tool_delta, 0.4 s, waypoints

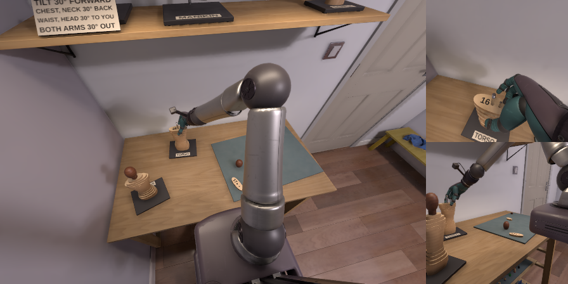R -179 612 580, -48 87 -6, -11 0 99, 41, tips 14 8 125, 15 85 125, 6 44 73, -10 41 63, -22 39 58. Base. Camera 806, 0 79 62, 100 0 0

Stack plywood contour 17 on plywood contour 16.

R416467421506499490524t501484499i500516500m500500501r500499503l500500501 B500500500
